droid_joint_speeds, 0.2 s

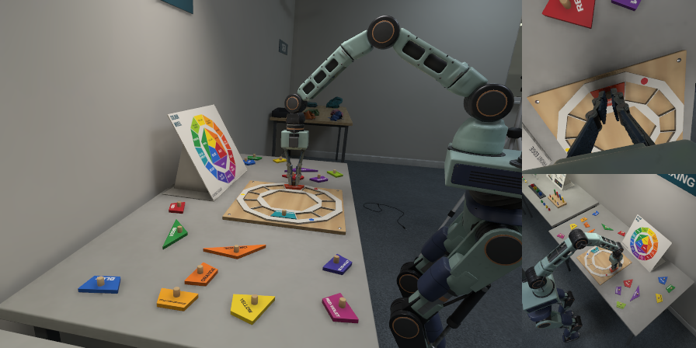R joints -6 54 -2 83 7 47 75, 584 61 46, -7 5 -100, -96 -26 5, 11. Torso joints 376. Base. Camera 159 1180 427, 43 -85 -29, -89 -46 4

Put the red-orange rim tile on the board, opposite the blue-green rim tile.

[-0.18, -0.12, -0.12, 0.30, -0.09, -0.38, 0.15, 1.00, 0.000, 0.000, 0.000, 0.00]
